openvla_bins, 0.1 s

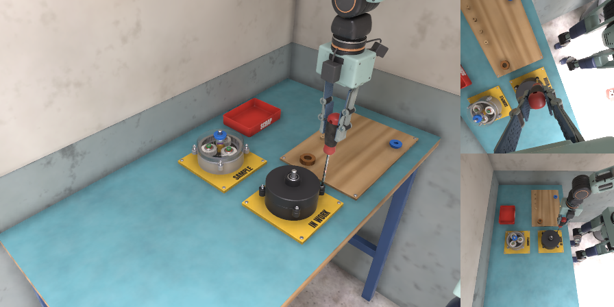R 227 -58 889, 1 80 60, 62 47 -63, 31. Base. Camera 1583, -1 -80 -60

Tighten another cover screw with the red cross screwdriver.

128 125 126 128 115 119 0 128 128 128
